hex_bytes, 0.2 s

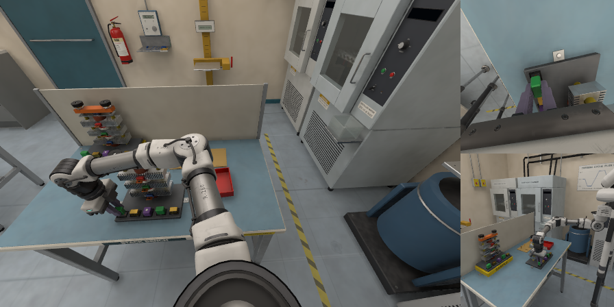R -421 590 313, 16 99 2, -7 -1 100, 17. Base. Camera 645, 0 69 72, 100 0 0

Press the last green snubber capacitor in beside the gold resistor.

7FA7FF80980080D802EE2800800800
